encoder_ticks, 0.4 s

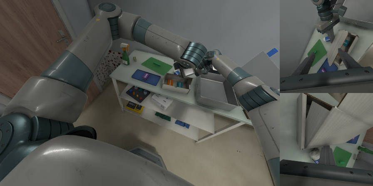R joints 76 14 -74 45 -72 75 17, 779 -15 752, -6 61 -79, -9 78 62, 0. L joints 103 15 -100 114 55 -91 50, 663 6 911, 71 7 -70, -53 -60 -60, 92. Torso joints 549. Base. Camera 123 31 1268, 57 25 -78, 41 -91 0
2917,2205,1202,2557,1227,2900,2247,0,3223,2220,905,3343,2669,1017,2612,92,549,0,0,2048

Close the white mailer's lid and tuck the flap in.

2917,2203,1202,2555,1230,2906,2247,0,3191,2210,875,3346,2618,1010,2641,92,548,0,0,2048
